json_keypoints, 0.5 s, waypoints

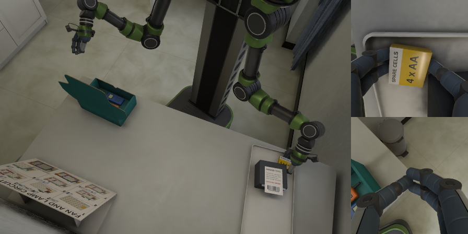R 491 -476 981, 53 -21 -82, -37 -93 1, 0, tips 0 -4 144, 12 4 146, -12 4 146. L 221 622 801, 0 0 -100, 94 33 0, 50, tips 0 33 145, 12 -33 147, -12 -35 147. Base. Camera 878 427 1904, -40 -29 -87, -64 77 4
{"right": {"points": [427.5, -449.8, 1079.8, 494.9, -466.2, 981.4, 487.6, -484.8, 981.5], "thumb": [0.0, -3.9, 143.9], "index": [11.5, 4.3, 145.8], "middle": [-11.5, 4.2, 145.8]}, "left": {"points": [221.7, 621.9, 920.6, 254.5, 633.6, 800.5, 188.4, 610.3, 800.6], "thumb": [0.0, 33.1, 145.0], "index": [11.5, -33.4, 146.5], "middle": [-11.5, -34.6, 146.5]}, "base": [0.0, 0.0, 0.000]}

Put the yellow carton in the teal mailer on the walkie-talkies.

{"right": {"points": [427.6, -449.8, 1079.7, 495.0, -466.2, 981.2, 487.7, -484.8, 981.3], "thumb": [0.0, -3.7, 143.6], "index": [11.5, 3.3, 145.3], "middle": [-11.5, 3.2, 145.2]}, "left": {"points": [221.2, 622.1, 951.4, 247.1, 631.3, 831.4, 195.2, 613.0, 831.4], "thumb": [0.0, 26.5, 144.3], "index": [11.5, -28.2, 145.7], "middle": [-11.5, -28.6, 145.7]}}
